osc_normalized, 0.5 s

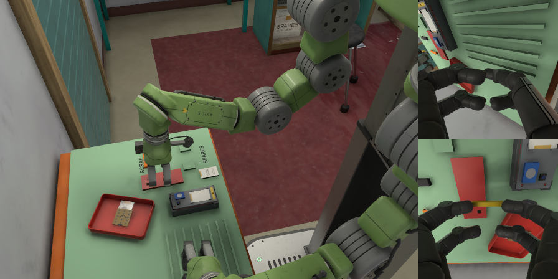R 481 -135 899, 9 0 -100, -3 100 0, 33, tips 19 -25 131, 18 24 131, -18 17 129, -18 -18 128. L 430 141 911, 20 -61 -77, 16 79 -59, 0, tips 0 0 147, 18 -11 108, -18 -11 109, -18 11 109. Base. Camera 434 463 1664, -11 -67 -73, -98 18 -2

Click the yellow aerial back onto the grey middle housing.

[-0.583, 0.317, 0.002, -0.002, 0.000, 0.013, 0.70, 0.000, 0.000, 0.000, 0.000, 0.000, 0.000, 0.000, 0.000, 0.000, 0.000, 0.000, 0.000, 0.000, 0.000, 0.000, 0.000, 0.000, 0.000, 0.99, 0.000, 0.000, 0.000, 0.000, 0.000, 0.000, 0.000, 0.000, 0.000, 0.000, 0.000, 0.000, 0.000, 0.000, 0.000]
